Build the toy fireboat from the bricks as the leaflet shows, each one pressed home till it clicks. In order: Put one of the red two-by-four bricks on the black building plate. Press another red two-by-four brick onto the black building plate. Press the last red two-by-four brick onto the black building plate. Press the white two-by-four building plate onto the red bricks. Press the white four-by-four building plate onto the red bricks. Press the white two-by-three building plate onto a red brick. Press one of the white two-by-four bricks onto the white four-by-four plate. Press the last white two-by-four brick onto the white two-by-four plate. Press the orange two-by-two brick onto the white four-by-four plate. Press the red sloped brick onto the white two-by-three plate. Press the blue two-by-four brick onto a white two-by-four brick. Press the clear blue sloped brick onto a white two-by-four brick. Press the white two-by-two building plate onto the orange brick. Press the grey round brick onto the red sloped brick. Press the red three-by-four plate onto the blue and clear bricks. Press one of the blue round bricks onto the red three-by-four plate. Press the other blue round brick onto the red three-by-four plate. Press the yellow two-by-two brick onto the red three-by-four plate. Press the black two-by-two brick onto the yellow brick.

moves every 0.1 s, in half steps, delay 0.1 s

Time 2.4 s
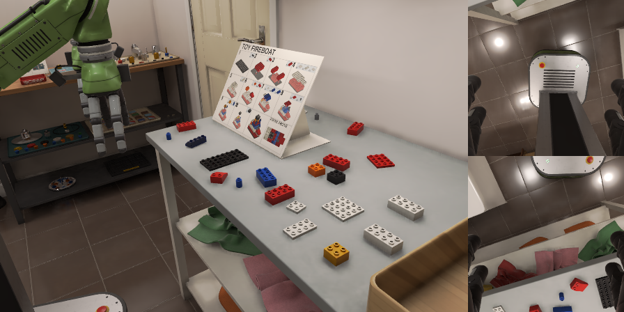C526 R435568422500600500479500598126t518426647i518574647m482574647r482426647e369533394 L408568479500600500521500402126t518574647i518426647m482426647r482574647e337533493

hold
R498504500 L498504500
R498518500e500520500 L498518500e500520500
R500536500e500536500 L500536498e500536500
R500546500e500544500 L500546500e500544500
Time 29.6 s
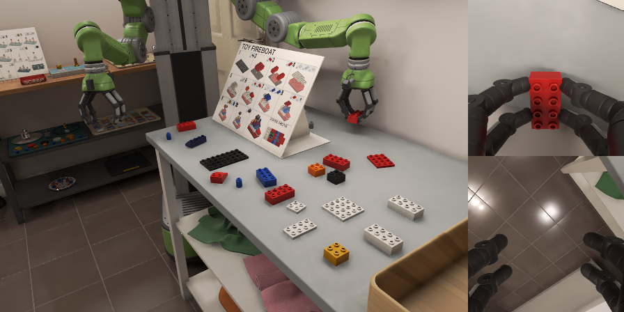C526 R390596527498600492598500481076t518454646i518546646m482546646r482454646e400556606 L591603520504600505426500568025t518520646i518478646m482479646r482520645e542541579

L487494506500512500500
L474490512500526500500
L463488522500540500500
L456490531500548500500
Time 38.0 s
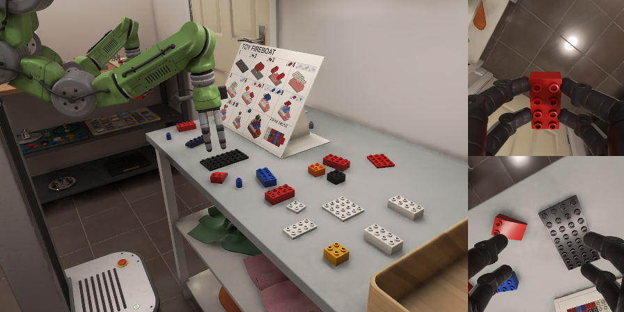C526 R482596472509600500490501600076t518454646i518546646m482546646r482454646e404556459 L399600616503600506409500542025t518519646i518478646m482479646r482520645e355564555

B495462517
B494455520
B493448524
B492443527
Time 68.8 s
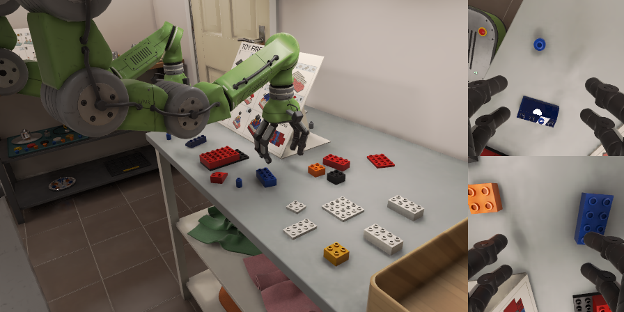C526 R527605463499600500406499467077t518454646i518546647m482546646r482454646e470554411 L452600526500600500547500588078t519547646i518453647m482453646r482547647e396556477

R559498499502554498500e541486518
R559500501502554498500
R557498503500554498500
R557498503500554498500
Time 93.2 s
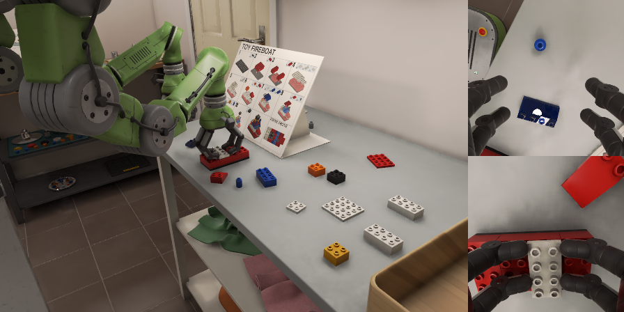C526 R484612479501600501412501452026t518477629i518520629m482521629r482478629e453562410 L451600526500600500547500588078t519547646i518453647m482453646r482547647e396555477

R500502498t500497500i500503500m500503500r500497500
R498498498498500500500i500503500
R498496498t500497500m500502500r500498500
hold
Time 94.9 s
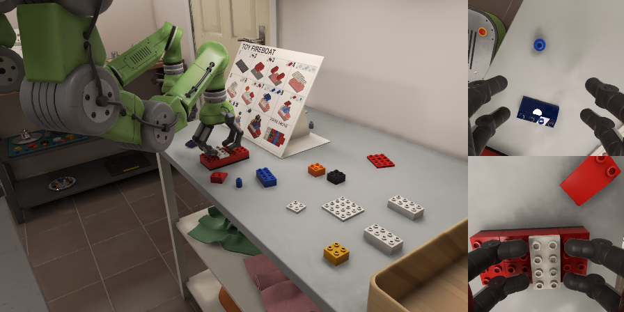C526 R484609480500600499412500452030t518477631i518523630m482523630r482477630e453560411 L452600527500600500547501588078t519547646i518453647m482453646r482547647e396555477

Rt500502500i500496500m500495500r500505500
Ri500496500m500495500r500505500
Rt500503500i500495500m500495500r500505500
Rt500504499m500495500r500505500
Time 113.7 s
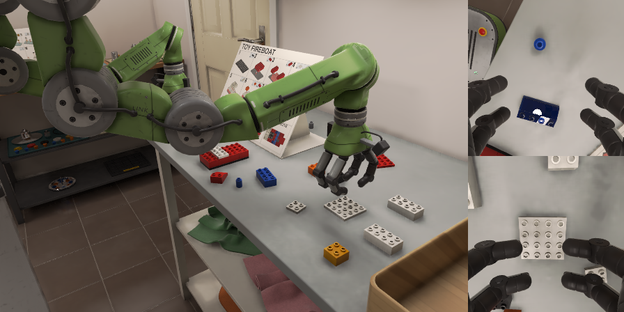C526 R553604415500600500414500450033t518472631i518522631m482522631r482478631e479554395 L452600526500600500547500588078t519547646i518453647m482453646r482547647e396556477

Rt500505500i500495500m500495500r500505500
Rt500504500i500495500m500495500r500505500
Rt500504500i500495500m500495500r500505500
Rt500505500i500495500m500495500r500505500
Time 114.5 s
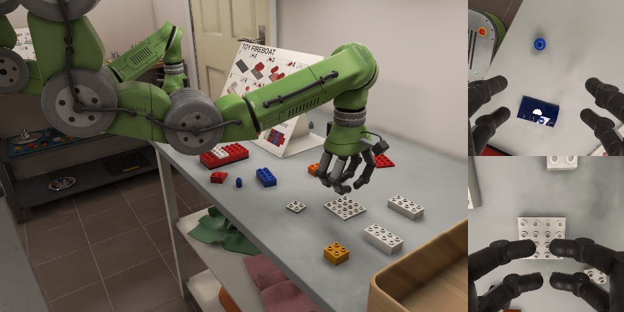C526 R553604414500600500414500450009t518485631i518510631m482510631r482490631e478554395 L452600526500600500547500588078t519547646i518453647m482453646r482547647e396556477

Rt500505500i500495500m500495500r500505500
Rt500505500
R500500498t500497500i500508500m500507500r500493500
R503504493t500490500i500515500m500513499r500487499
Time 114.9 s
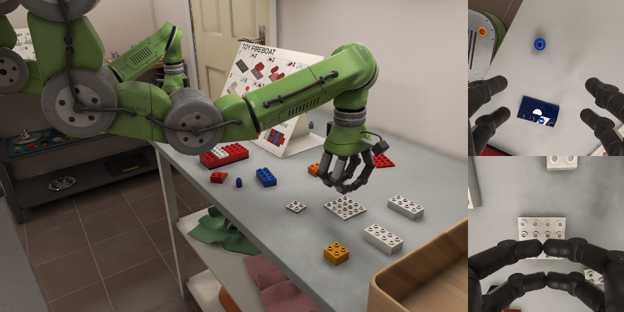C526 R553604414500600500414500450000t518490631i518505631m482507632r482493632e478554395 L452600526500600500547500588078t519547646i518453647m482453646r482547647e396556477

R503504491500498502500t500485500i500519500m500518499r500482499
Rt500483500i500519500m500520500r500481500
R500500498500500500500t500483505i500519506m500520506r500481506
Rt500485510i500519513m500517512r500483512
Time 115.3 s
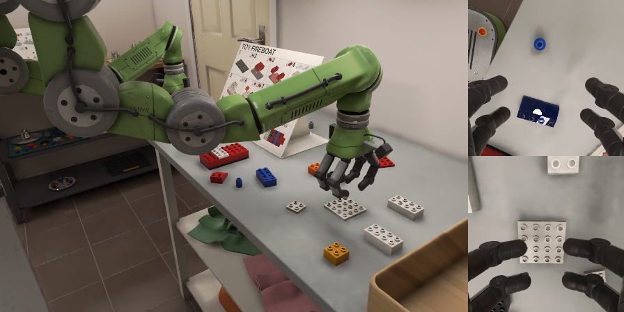C526 R553605413499600500414499449037t518473631i518526631m482526631r482474631e479554395 L452600526500600500547500588078t519547646i518453647m482453646r482547647e396556477

Rt500485514i500513513m500512513r500487513
Ri500508509m500507509
Ri500504504m500505505r500495505
Rt500498502
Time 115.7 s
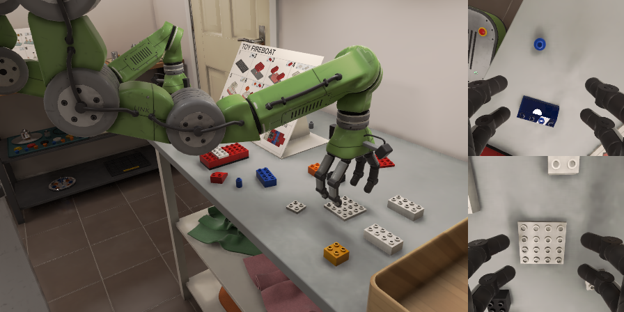C526 R553605413499600500414500449072t518456646i518543645m482542645r482458645e480554395 L452600526500600500547500588078t519547646i518453647m482453646r482547647e396556477

Rt500499500
hold
R498498500
R499508506500504500500
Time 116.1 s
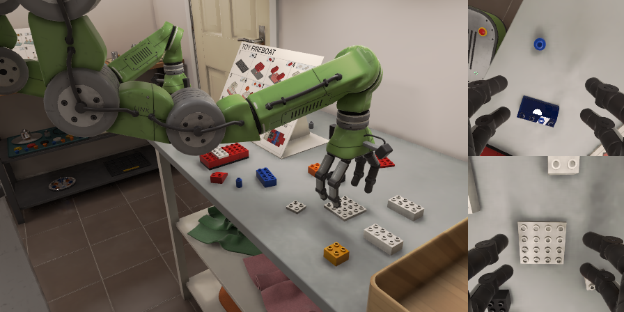C526 R553605413499600500414500449074t518455647i518545646m482545647r482455647e479554395 L452600526500600500547500588078t519547646i518453647m482453646r482547647e396556477

R500518512500508500500
R500528510500506498500
R501532504
R498530500
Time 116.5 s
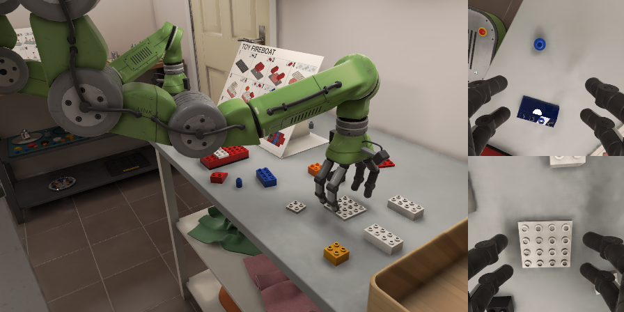C526 R554610415500600500412500452074t518454647i518545646m482545647r482455647e480555395 L452600526500600500547500588078t519547646i518453647m482453646r482547647e396556477

R498522498
R496514499
R498506500t500503498i500496496m500497497r500503497
R498506500t500505495i500494493m500495494r500505494
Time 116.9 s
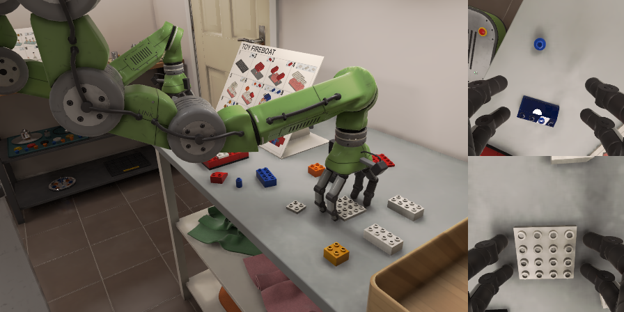C526 R554615415500600500412500452074t518455646i518545646m482545646r482455647e479557395 L452600526500600500547500588078t519547646i518453647m482453646r482547647e396556477

R498508500t500506493i500494493m500494493r500505493
R498508498t500505493i500495493m500495493r500504493
R498506498t500504494i500496493m500495493r500504493
Rt500503496i500497496m500495494
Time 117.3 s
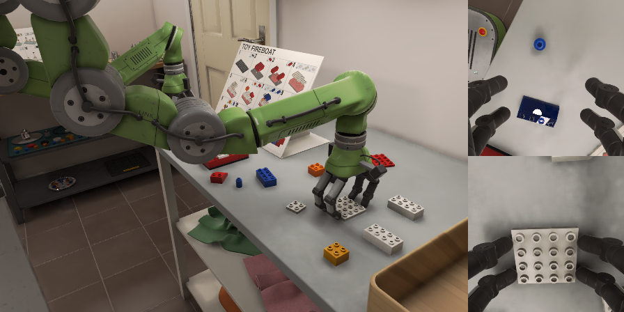C526 R554617415500600500412500452060t518461639i518537638m482538638r482462638e479558395 L452600526500600500547500588078t519547646i518453647m482453646r482547647e396556477

R498500500t500502502i500497501m500497501r500503501
Rt500503504i500494502m500495502r500506502
Rm500495503
hold
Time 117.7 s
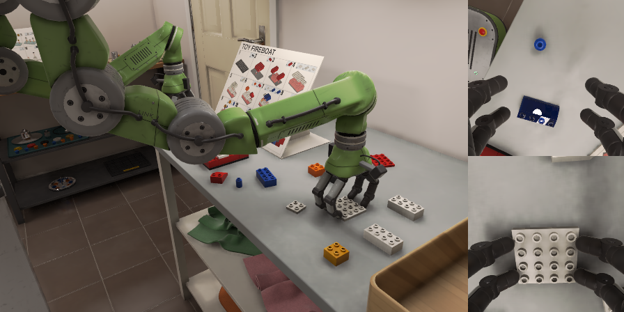C526 R554617415500600500412500452057t518463640i518535637m482536637r482465638e479558395 L452600526500600500547500588078t519547646i518453647m482453646r482547647e396556477

Rt500504500r500504500
Ri500496500
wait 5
R498498498
R498490498
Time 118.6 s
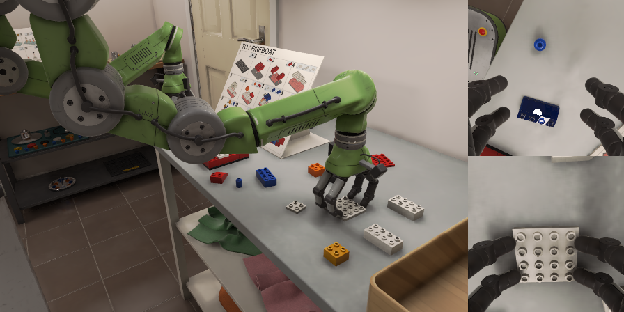C526 R554616415500600500412500452055t518463641i518535637m482536638r482466638e479558395 L452600526500600500547500588078t519547646i518453647m482453646r482547647e396556477

R498482500t500505497i500495497m500495497r500504498
R498474500i500494497m500495497r500506497
R496466499i500495497m500495497r500505497
R498458498t500502498i500496497m500496497r500505497
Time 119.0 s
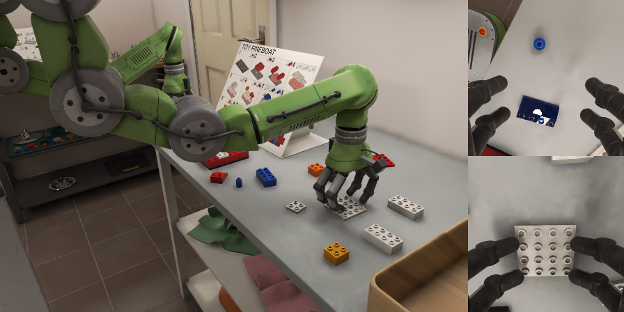C526 R554613415500600500412500452045t518468639i518530635m482530636r482470636e479557395 L452600526500600500547501588078t519547646i518453647m482453646r482547647e396556477

R498460498t500498496i500502496m500502495r500497495
R498466500t500500493i500502497m500503496r500497496
R500480500t500501494i500497498m500500497r500500497
Rt500503496i500494499m500494499r500506499
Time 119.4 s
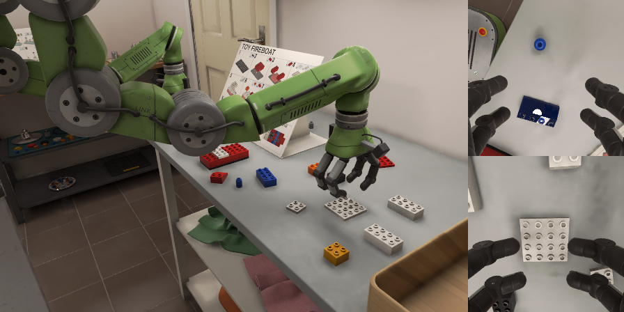C526 R554605415501600500412500453044t518468634i518528631m482529631r482471631e480554395 L452600526500600500547500588078t519547646i518453647m482453646r482547647e396556477

Rt500503499m500495500r500505500
Rt500504500i500495500m500495500r500505500
Rt500505500i500495500m500495500r500505500
Rt500505500i500495500m500495500r500505500
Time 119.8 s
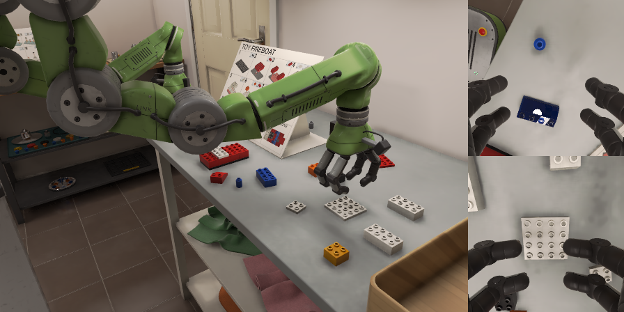C526 R554604415500600500412500452035t518472630i518523630m482524630r482476631e480554395 L452600526500600500547500588078t519547646i518453647m482453646r482547647e396556477

R498498498t500504500i500495500m500495500r500505500
Rt500504500i500495500m500495500r500505500
Rt500504500i500495500m500495500r500505500
Rt500504500i500495500m500495500r500505500
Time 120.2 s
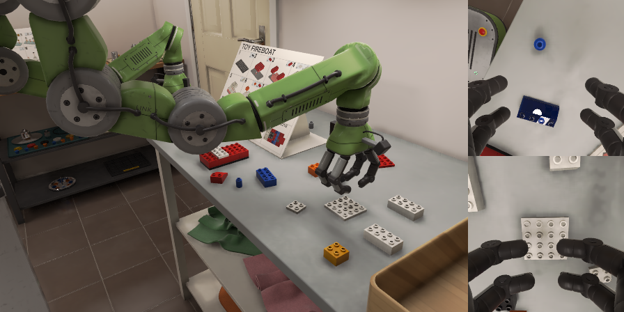C526 R554604415500600500412500452023t518478630i518517631m482518630r482482631e480554395 L452600526500600500547500588078t519547646i518453647m482453646r482547647e396556477

Rt500504500i500495500m500495500r500505500
Rt500504500i500495500m500495500r500505500
Rt500505500i500495500m500495500r500505500
Rt500505500i500495500m500495500r500505500
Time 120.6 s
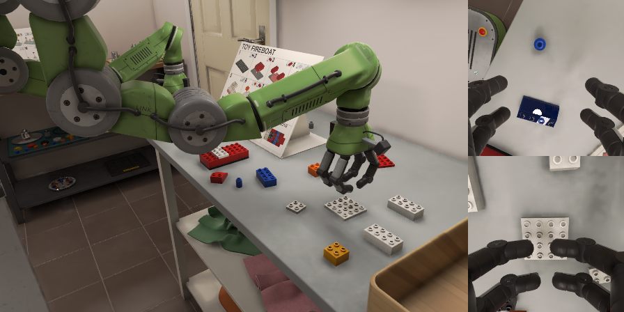C526 R554604415500600500412500452012t518483631i518511631m482513630r482487631e480554395 L452600526500600500547500588078t519547646i518453647m482453646r482547647e396556477

Rt500505500i500495500m500495500r500505500
Rt500505500i500496500m500495500r500505500
Rt500505500m500496500r500504500
R497500496t500496500i500510500m500508500r500492500
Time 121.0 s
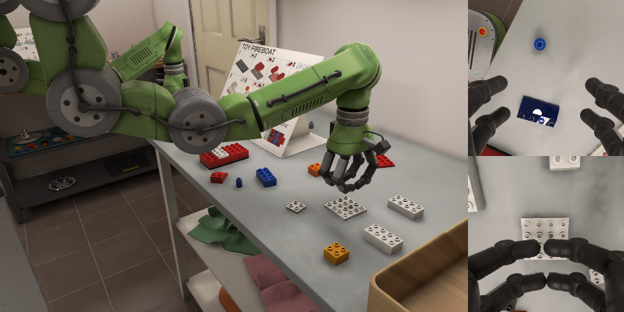C526 R554604415500600500412500452001t518489631i518505631m482507631r482493631e480554395 L452600526500600500547500588078t519547646i518453647m482453646r482547647e396556477

R501504492500502500500t500489501i500516500m500514500r500486500
R503504491t500484500i500520500m500519500r500481500
Rt500483501i500520500m500520500r500481500
R498498498502500500500t500484505i500519507m500519507r500481507
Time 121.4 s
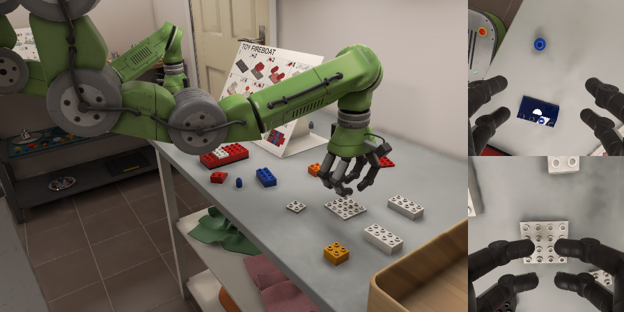C526 R554605414500600500412500453022t518480631i518518631m482518631r482482631e480554395 L452600526500600500547500588078t519547646i518453647m482453646r482547647e396556477

Rt500485512i500519515m500519515r500481515
R498498500500500500500t500487514i500511513m500511513r500489513
Rt500492509i500508508m500508508r500492508
Ri500503503
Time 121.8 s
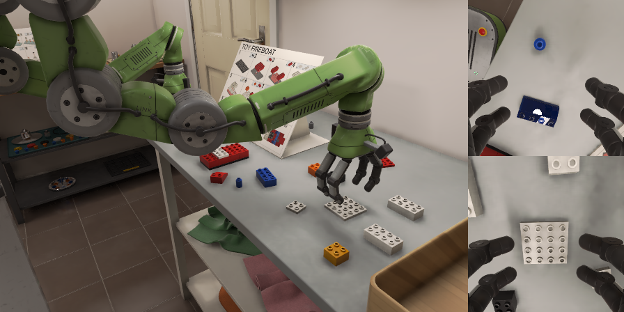C526 R554605414500600500412500453066t518460643i518542644m482542644r482458644e480554395 L452600526500600500547500588078t519547646i518453647m482453646r482547647e396556477

Rt500498501
Rt500499500
Rt500499500
R498500500t500499500
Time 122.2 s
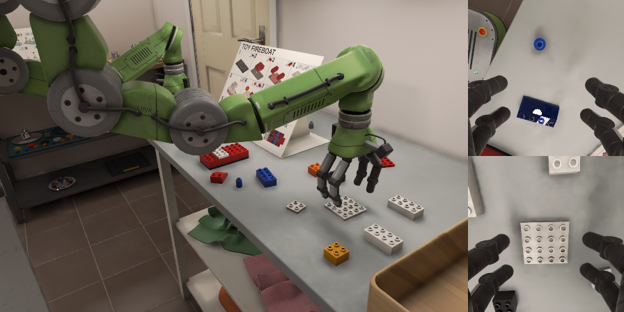C526 R555605414500600500412500453073t518456647i518545646m482545646r482455646e480554395 L452600526500600500547500588078t519547646i518453647m482453646r482547647e396556477

R497508505
R493518509
R495528507
R498534502
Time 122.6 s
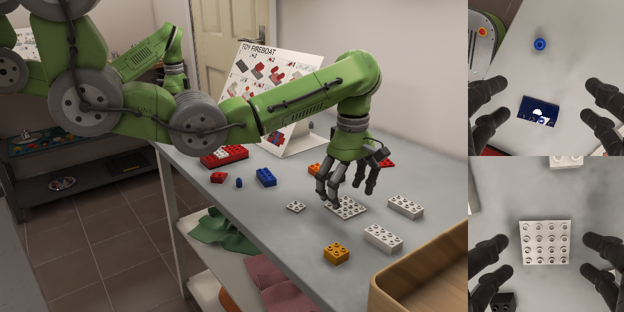C526 R554608415500600500412500453074t518455647i518545646m482545646r482455646e480555395 L452600526500600500547500588078t519547646i518453647m482453646r482547647e396556477

R498530500
R498522498
R498512498
R498508498t500503498i500497497m500496496r500503497
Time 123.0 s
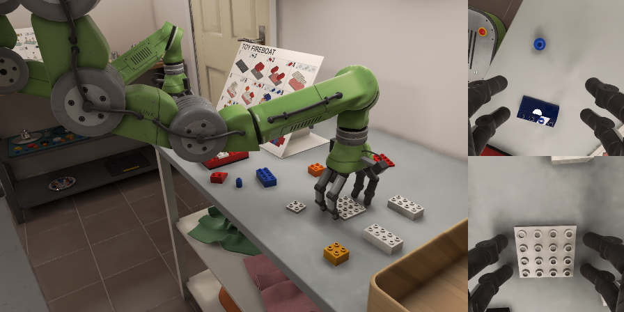C526 R554615415500600500412500453074t518455647i518545646m482545646r482455646e480557395 L452600526500600500547500588078t519547646i518453647m482453646r482547647e396556477

R498506500t500505495i500495494m500494493r500505494
R498508500t500505493i500494493r500505493
R498508500t500504493i500495493m500496493r500504493
R498506498t500504494i500495493m500496493r500504493
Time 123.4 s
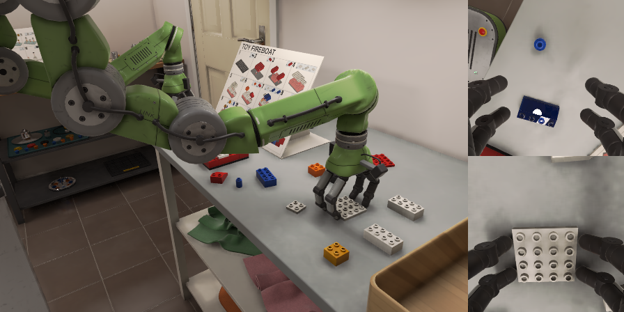C526 R554617415500600500412500453063t518460641i518539640m482539640r482461640e480558395 L452600526500600500547500588078t519547646i518453647m482453646r482547647e396556477

R498504498t500504495i500495493m500495493r500505493
R498500500500502500500t500503501i500498501m500498501r500502501
Rt500503504i500495502m500495502r500505502
Rt500503504i500494503m500495503r500505503
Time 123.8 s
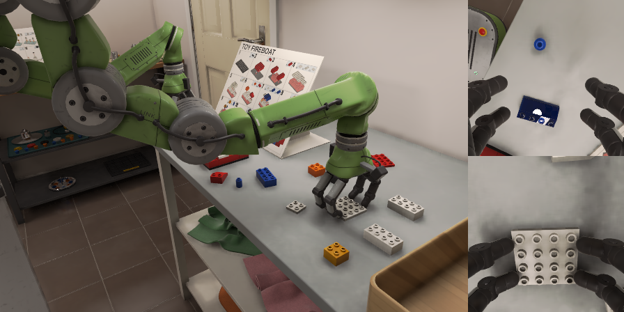C526 R554617415500600500411500454057t518463638i518536636m482536635r482464636e480558395 L452600526500600500547500588078t519547646i518453647m482453646r482547647e396556477

Rt500504500i500493498m500493498r500507497
Rt500505497
Ri500493497m500493497
Ri500493497m500492497r500507497
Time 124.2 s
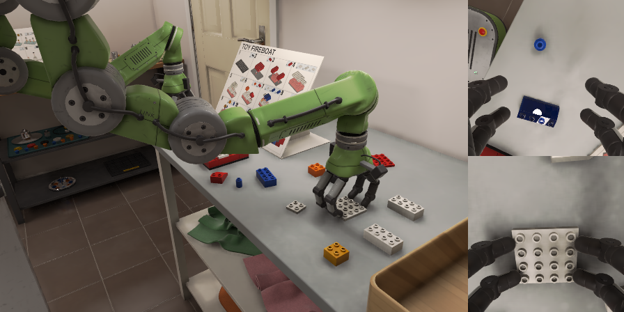C526 R554617415500600500411500454055t518464639i518534636m482535635r482466636e480558395 L452600526500600500547500588078t519547646i518453647m482453646r482547647e396556477

Rt500505498i500491497m500490497r500508497
Rt500506499i500490497m500489497r500510497
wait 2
R496494499
R496486499
R500480500
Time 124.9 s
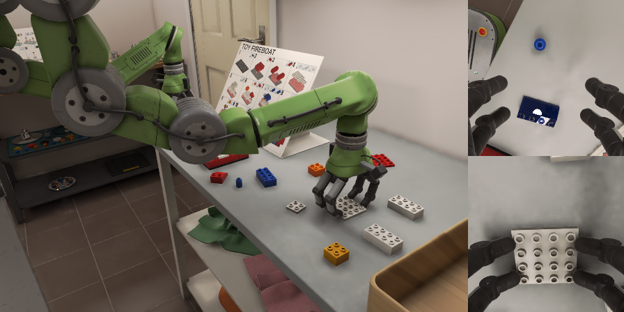C526 R554617415500600500411500454054t518464638i518534635m482534635r482466635e480558395 L452600526500600500547500588078t519547646i518453647m482453646r482547647e396556477

R500474500
R498464498
R496458499
R498460498
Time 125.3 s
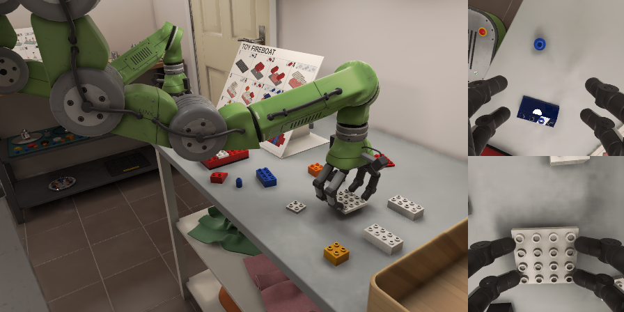C526 R554611415500600500411500454054t518464638i518534635m482534635r482466635e480556395 L452600526500600500547500588078t519547646i518453647m482453646r482547647e396556477

R498466500
R498480500
hold
hold
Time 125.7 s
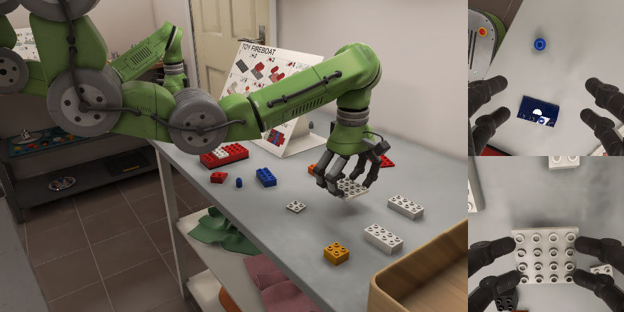C526 R554604415500600500411500454054t518464638i518534635m482534635r482466635e480554395 L452600526500600500547500588078t519547646i518453647m482453646r482547647e396556477

R481496521500512500500
R461494545500528500500
R444494566500540500500
R432494580500548500500
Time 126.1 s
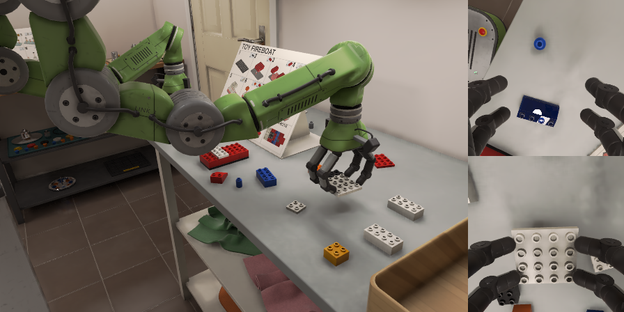C526 R550604420500600500407500463054t518464638i518534635m482534635r482466635e478555397 L452600526500600500547500588078t519547646i518453647m482453646r482547647e396556477

R428496584500550500500
R428496584500552502500
R428496584500552502500
R428498584500550502500
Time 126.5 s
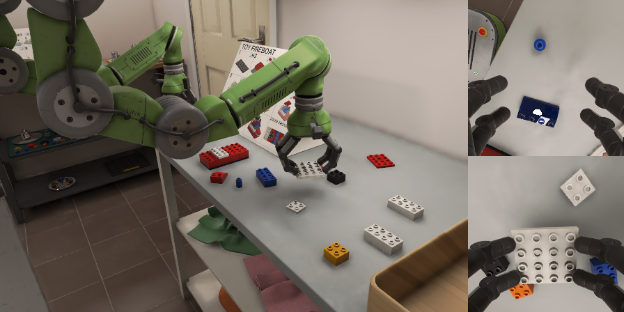C526 R535603438501600500400501501054t518464638i518534635m482534635r482466635e470558401 L452600526500600500547500588078t519547646i518453647m482453646r482547647e396556477

R428500584500550502500
R430498584502552502500
R430498582502552502500
R430496582500552502500
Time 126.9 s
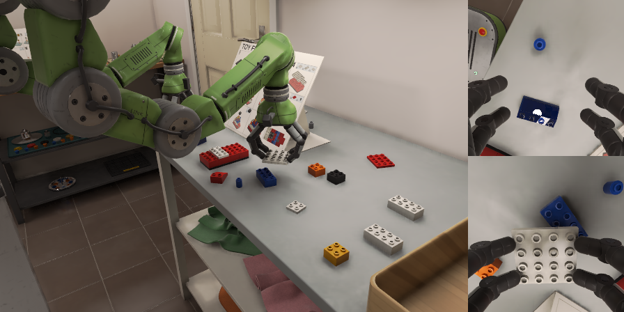C526 R520603457500600499408500539054t518464638i518534635m482534635r482466635e465561407 L452600526500600500547500588078t519547646i518453647m482453646r482547647e396556477

R428496584500552502500
R430498582502550500500
R433500577502548500500
R440502570502544502500
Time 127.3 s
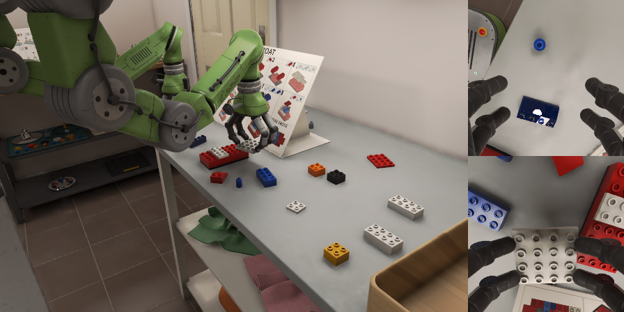C526 R505603476500600499430501571054t518464638i518534635m482534635r482466635e463562416 L452600527500600500547500588078t519547646i518453647m482453646r482547647e396556477

R456508552502534502500
R473514533502524502500
R486510514
R496502503
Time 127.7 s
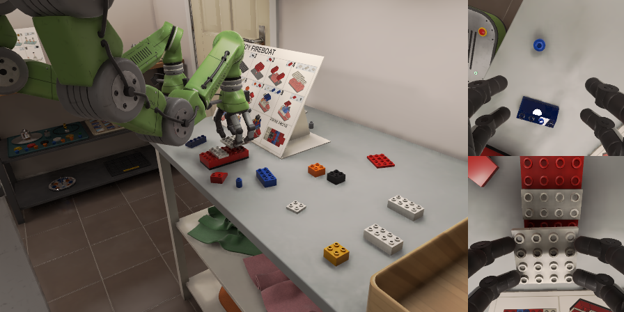C526 R495605488499600499452501588054t518464638i518534635m482534635r482466635e461563423 L452600527500600500547500588078t519547646i518453647m482453646r482547647e396556477

R500498498502500500500
hold
R500500498
R500506498
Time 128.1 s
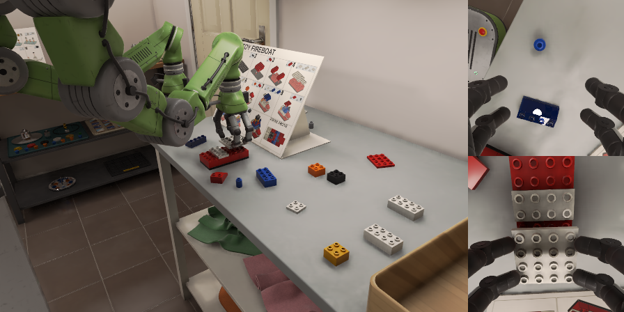C526 R494605489499600500453500588054t518464638i518534635m482534635r482466635e461563423 L452600526500600500547500588078t519547646i518453647m482453646r482547647e396556477

R498512498500500498500
R497514496
R497510496
R497506496
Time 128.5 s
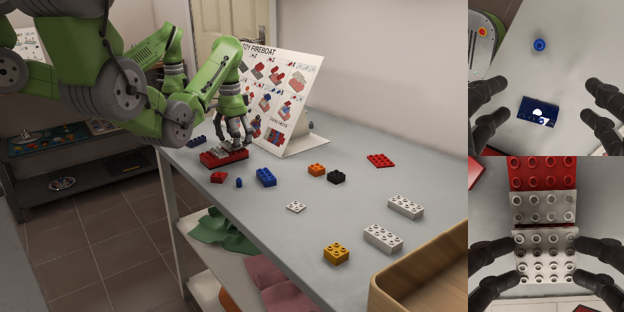C526 R494608489500600500453500588054t518464638i518534635m482534635r482466635e461564422 L452600527500600499547501588078t519547646i518453647m482453646r482547647e396556477

R497504496
R497502496m500489496
R498502498
R498502498
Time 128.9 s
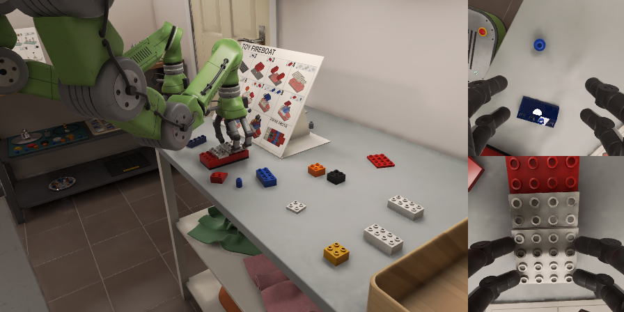C526 R494609489500600500453500588054t518464638i518534635m482534635r482466635e460565422 L452600527500600500547501588078t519547646i518453647m482453646r482547647e396556477

R498504498
R500506498
R500508498
hold
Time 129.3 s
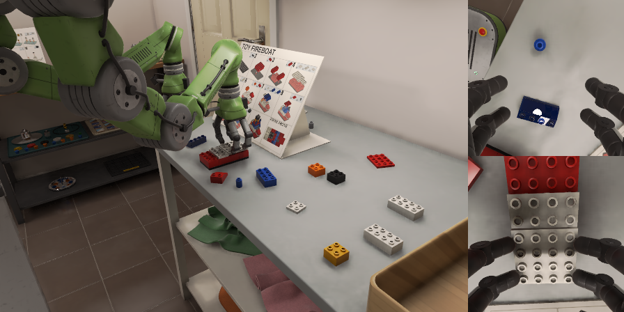C526 R494610489500600500453500588054t518464638i518534635m482534634r482465635e460565422 L451600526500600500547500588078t519547646i518453647m482453646r482547647e396556477

hold
R499514496t500505499i500493499m500491497r500509498
R499520494t500504499i500495499m500493498r500507498
R499526494
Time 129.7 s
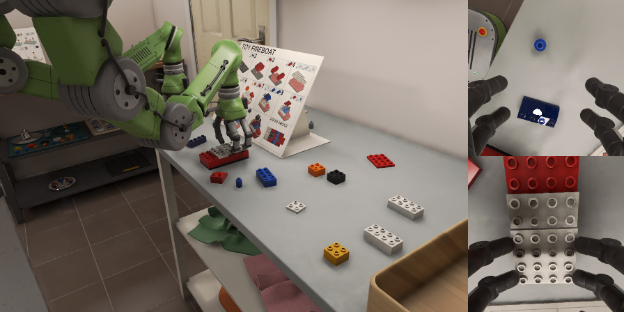C526 R493610489500600500453500588054t518463638i518533634m482534634r482465635e460565422 L451600526500600500547500588078t519547646i518453647m482453646r482547647e396556477

R497532492m500494499r500507499
R497536492
R496540490496500503500
R497540492488500504500t500507499i500493500m500493499r500509500
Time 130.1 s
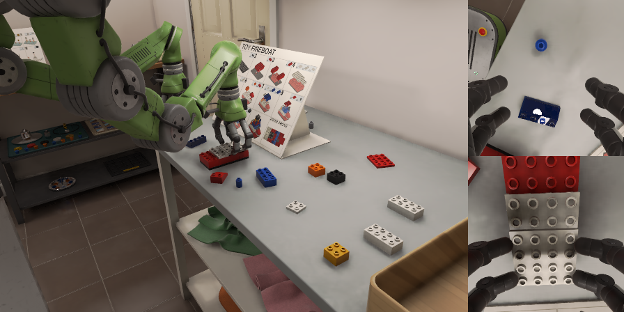C526 R493610489501600501453499588056t518461638i518534633m482534633r482464633e460566421 L451599526500600500547500588078t519547646i518453647m482453646r482547647e396556477

R497540492479500507500
R499536492486500514500
R500536490499500518500
R500536488508500513500t500507499i500495502m500495502r500509502
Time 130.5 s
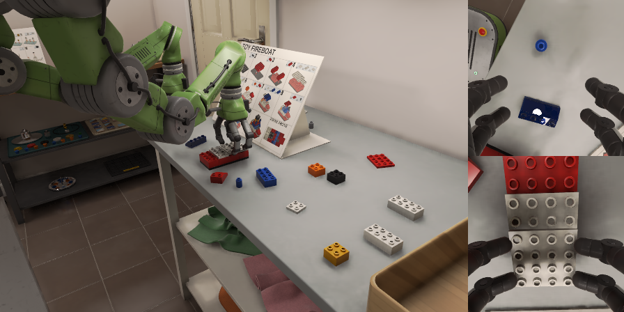C526 R493611489495600496453502588056t518461638i518533632m482533631r482463632e462563425 L451600526500600500547500588078t519547646i518453647m482453646r482547647e396556477

R498534488515500504500
R496534488515500492500
R494534491509500482500
R493534493501502480500
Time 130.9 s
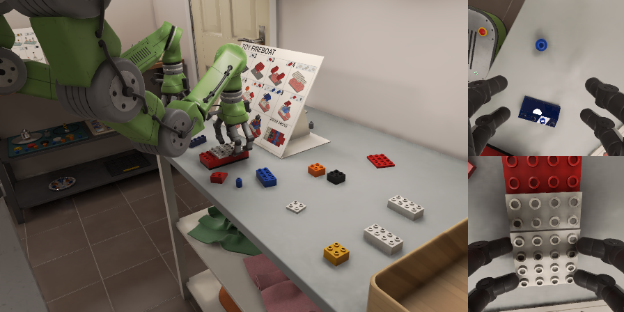C526 R494611488499600508453493588057t518463638i518536632m482535634r482465631e460567419 L451600526500600500547500588078t519547646i518453647m482453646r482547647e396556477

R493532493491502483500
R493532495483500493500
R495532495478500501500
R497532492486500512500
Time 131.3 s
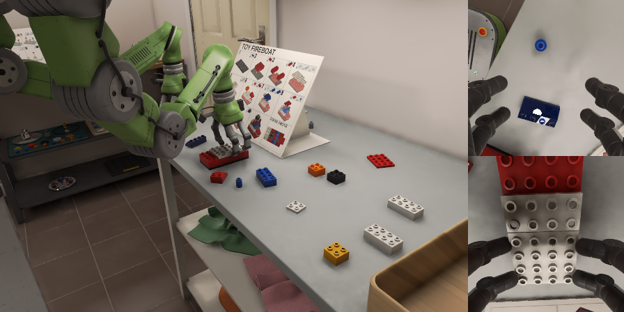C526 R493611489509600503453502588057t518461638i518534631m482533633r482463634e457568418 L451600526500600500547500588078t519547646i518453647m482453646r482547647e396556477

R498532490497500517500
R498532488498500512500
R498532490
hold
